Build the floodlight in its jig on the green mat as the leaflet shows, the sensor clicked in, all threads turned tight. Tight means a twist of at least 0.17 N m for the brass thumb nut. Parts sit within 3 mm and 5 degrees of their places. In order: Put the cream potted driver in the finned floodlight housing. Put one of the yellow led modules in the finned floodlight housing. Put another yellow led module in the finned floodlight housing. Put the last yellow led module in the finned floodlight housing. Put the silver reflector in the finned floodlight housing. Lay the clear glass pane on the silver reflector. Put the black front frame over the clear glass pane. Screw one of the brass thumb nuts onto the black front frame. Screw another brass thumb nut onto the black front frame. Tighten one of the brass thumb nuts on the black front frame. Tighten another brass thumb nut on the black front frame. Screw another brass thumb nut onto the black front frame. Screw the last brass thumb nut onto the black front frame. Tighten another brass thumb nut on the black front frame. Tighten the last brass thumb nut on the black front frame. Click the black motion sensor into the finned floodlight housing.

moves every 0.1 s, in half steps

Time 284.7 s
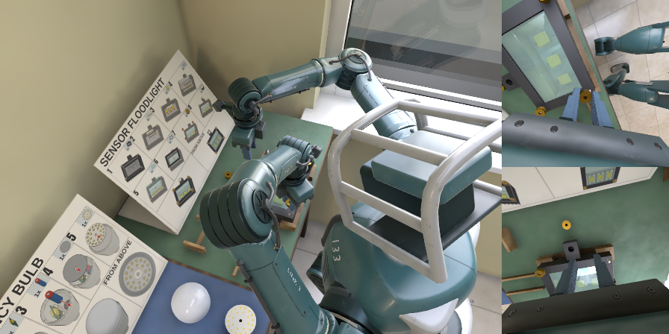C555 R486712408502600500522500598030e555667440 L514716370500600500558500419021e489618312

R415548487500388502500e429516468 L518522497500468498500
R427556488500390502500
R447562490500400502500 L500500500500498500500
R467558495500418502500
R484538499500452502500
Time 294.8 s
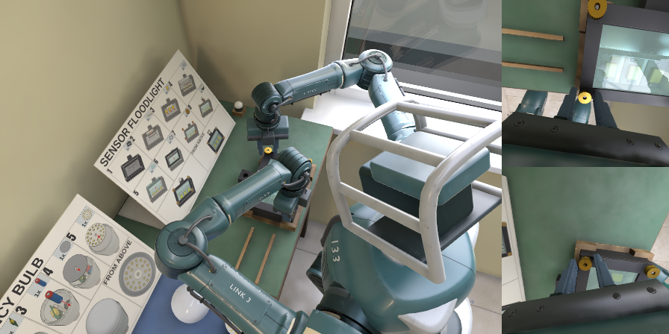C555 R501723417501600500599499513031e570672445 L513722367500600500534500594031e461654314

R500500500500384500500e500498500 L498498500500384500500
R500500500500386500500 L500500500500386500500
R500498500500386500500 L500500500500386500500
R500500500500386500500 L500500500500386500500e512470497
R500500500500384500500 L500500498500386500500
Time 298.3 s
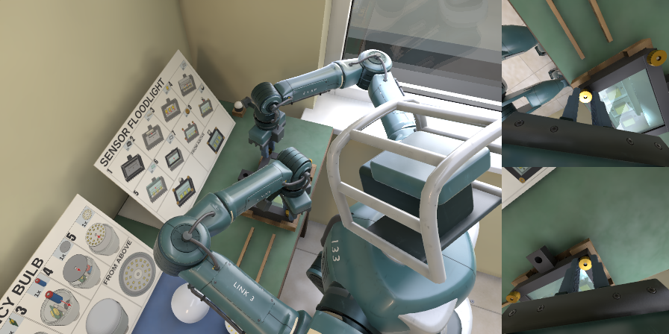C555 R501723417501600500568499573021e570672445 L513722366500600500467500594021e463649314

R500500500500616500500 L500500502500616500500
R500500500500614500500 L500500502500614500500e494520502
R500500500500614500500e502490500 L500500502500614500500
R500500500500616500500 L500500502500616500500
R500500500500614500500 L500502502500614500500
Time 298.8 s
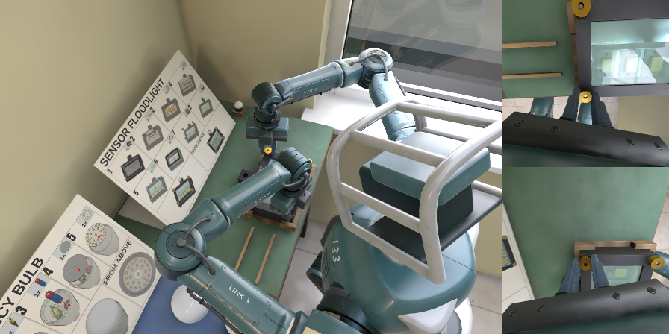C555 R501723417501600500597499475021e570671445 L513722366500600500567500574021e461655314

R500500500500614500500 L500502502500614500500
R500500500500612500500 L500502502500612500500
R500500500500576500500 L500500502500576500500
R500500500500530500500 L500500502500530500500
hold
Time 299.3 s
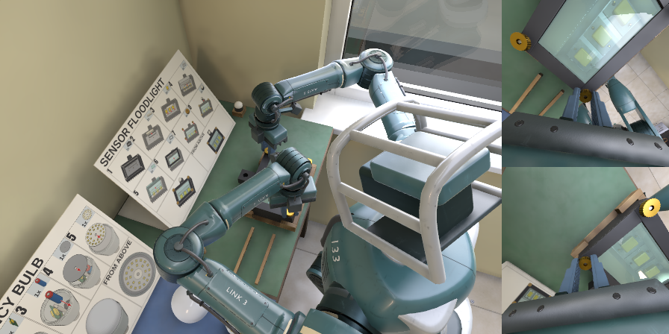C555 R501723417501600500561499421021e570672445 L513722366500600500599500517021e459660314

hold
R500500500500500500510 L500500502500500500510
hold
hold
L502502500
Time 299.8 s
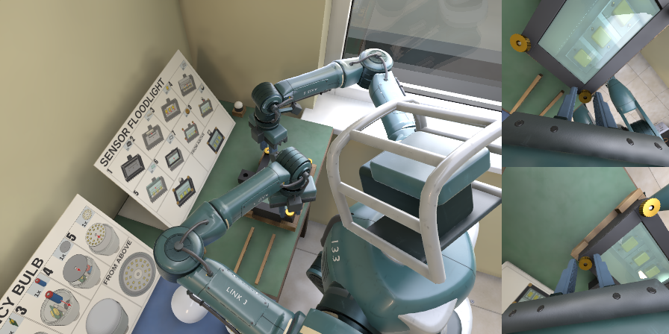C555 R501723417501600500561499421031e570672445 L513722367500600500599500517031e459660314

R500500500500482500500 L502502500500482500500e504490502
R500500500500438500500 L500500500500438500500
R500500500500402500500 L500498500500400500500
R500500500500388500500e500498500 L500500498500386500500
R500500500500386500500 L500500500500386500500
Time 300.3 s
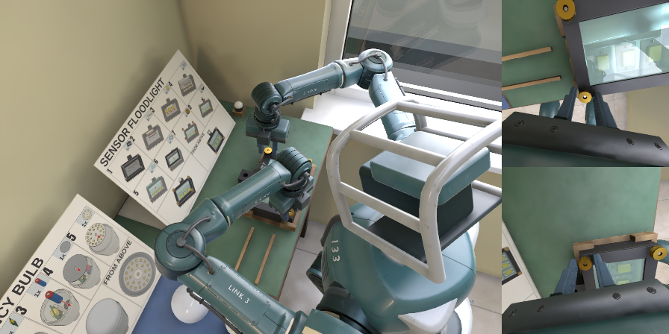C555 R501723417501600500598499482031e570672445 L513722366500600500562500579031e460656314

R500500500500386500500 L500500500500386500500
R500500500500386500500 L500500500500386500500e510474499
R498498500500386500500 L500500500500386500500
R500500500500386500500e500498500 L500500500500386500500
R500500500500384500500 L500500500500386500500
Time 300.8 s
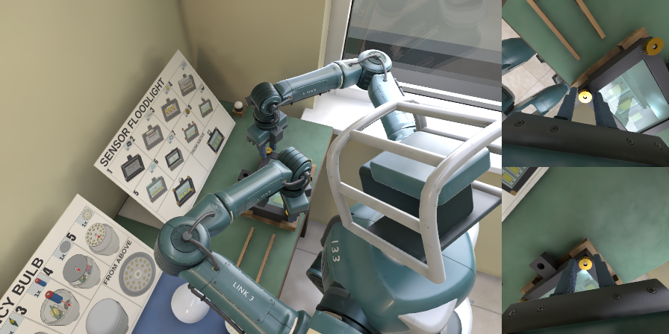C555 R501723417502600500563499577031e570672445 L513722366500600499461500592031e463650314

R500500500500384502500 L500500500500386500500
R500500500500384502500 L500500500500384500500
R500500500500386500500 L500500500500386500500e516468497
R500500500500386500500e496496498 L500500500500386500500
R500500500500386500500 L500498500500384500500
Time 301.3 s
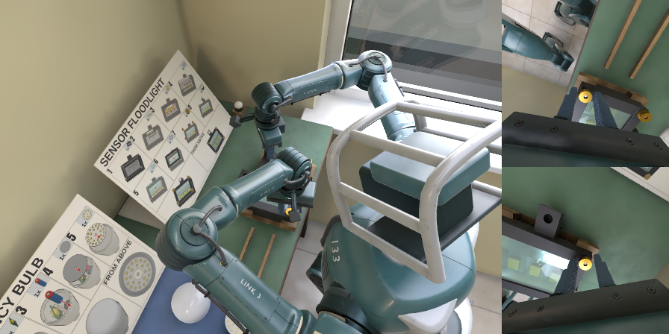C555 R501723417501600500462500593031e570673445 L513722366500600499400500510031e466642314

R500500500500386500500 L500498500500386500500
R500500500500386500500 L500500500500386500500
R500500500500386500500 L500500500500386500500
R500500500500386500500 L500500500500386500500
R500500500500384500500e500496500 L502500500500386500500
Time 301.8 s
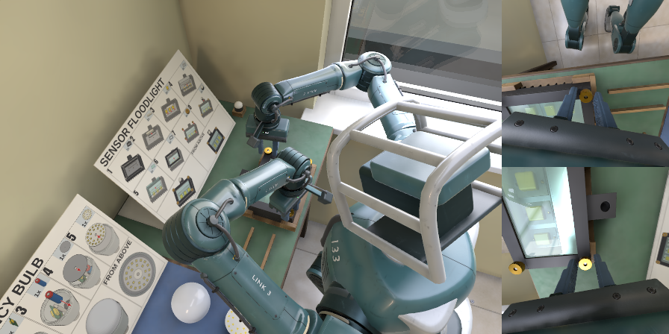C555 R501723417501600500401501511031e570674445 L513722367501600500444500417031e472634313

R500500500500384500500 L500500500500386500500
R500500500500386500500 L500500498500386500500
R500500500500404500485 L500500500500402500485
R500500500500446500500 L500500500500446500500
hold
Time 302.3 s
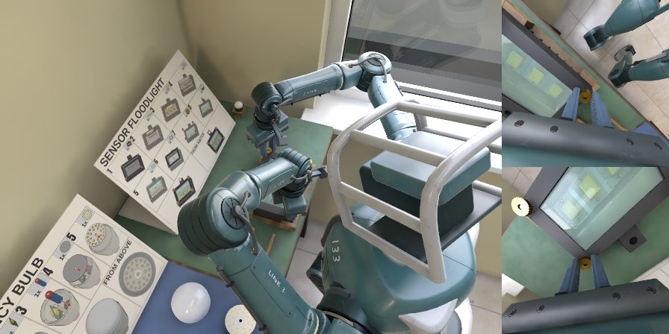C555 R501723417501600500421501438021e570674445 L513722366500600500518500402021e480625313

hold
R500500500500518500500 L500500500500518500500
R500500500500562500494 L500500500500562500494
R500500500500600500500 L500500500500600500500
R500500500500614500500e500492500 L500500500500614500500e478524500
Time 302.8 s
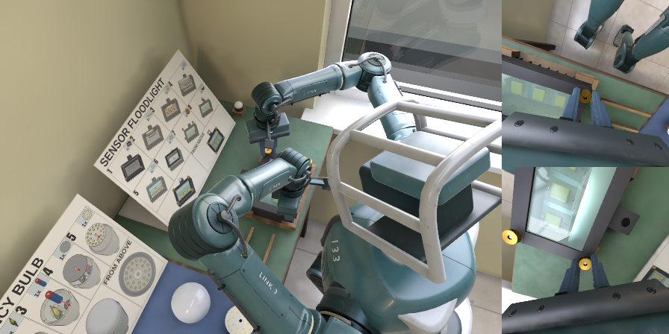C555 R501723417501600500401501486021e570674445 L513722366501600500466500406021e475629313

R500500500500614500500 L500500500500614500500e472534502
R500500500500614500500 L500500500500614500500
R500500500500614500500 L500500500500614500500
R500500500500616500500 L500500502500616500500
R500500500500616500500 L500500502500616500500
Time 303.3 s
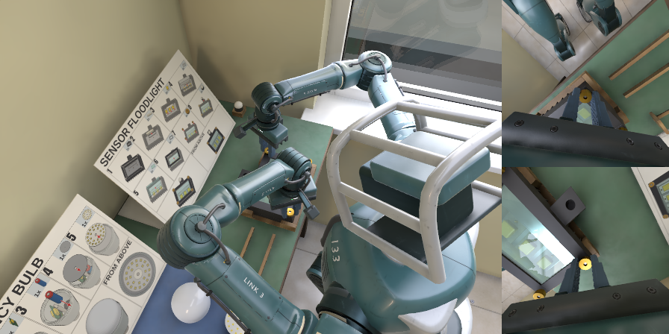C555 R501723417501600500440501580021e570673445 L513722366500600499401500485021e468639313

R500500500500616500500 L500500502500614500500
R500500500500616500500e500494500 L500500502500614500500e486528501
R500500500500616500500 L500500502500616500500
R500500500500614500500 L500500502500614500500
R500500500500614500500 L502500502500614500500
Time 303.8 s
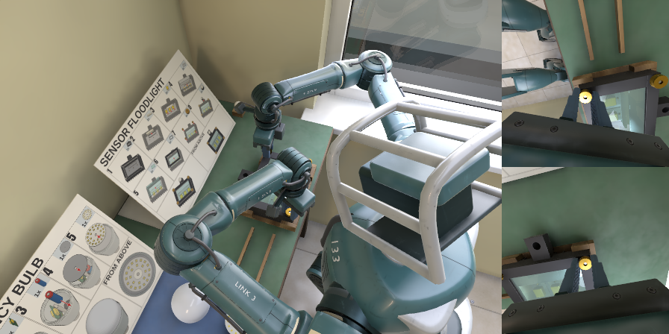C555 R501723417501600500541500591021e570673445 L513722366500600499439500579021e464648314

R500500500500614500500 L502500502500614500500e490524503
R500500500500616500500 L500500502500616498500
R500500500500614500500 L502500502500614498500
R500500500500614500500e502492500 L502500502500614500500e494520502
R500500500500614500500 L502500500500616500500
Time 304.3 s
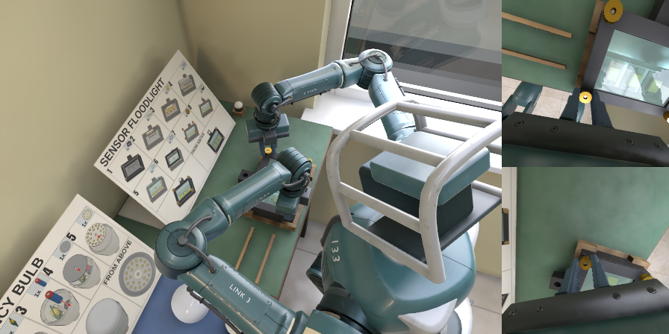C555 R501723417501600500600499507021e570672445 L513722366500600500540500592021e461654314

R500500500500614500500 L502500500500614500500
R500500500500616500500 L502500500500614500500
R500500500500616500500 L502500500500616500500e498514502
R500500500500598500500 L502500500500598500500
R500500500500554500500 L500500500500554500500
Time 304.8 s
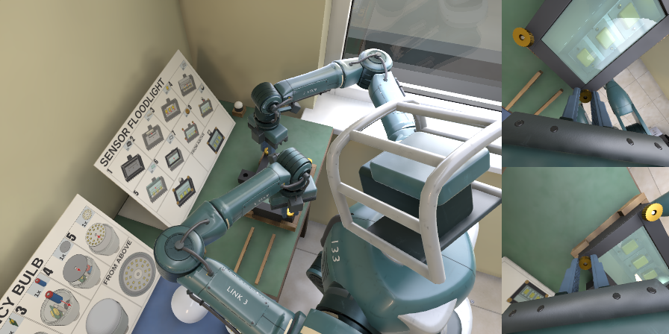C555 R501723417501600500563499422021e570672445 L513722366500600500598500519021e460659314

hold
L500500500500502500500
hold
R500500500500500500510 L500500500500500500510
hold
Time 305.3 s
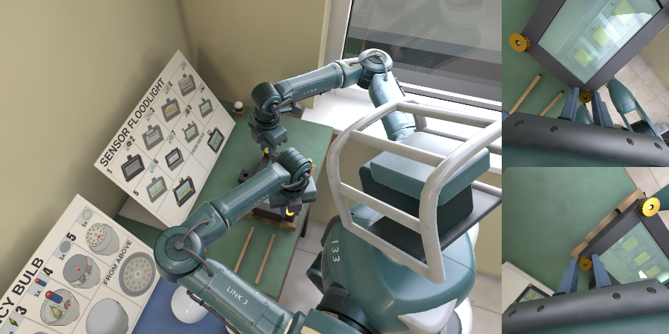C555 R501723417501600500561499421030e570672445 L513722366500600500599500517029e460659314

hold
hold
R500500500500482500500 L500500500500482500500
R500500500500438500500e500498500 L500500500500438500500
R500500500500402500500 L500500500500402500500
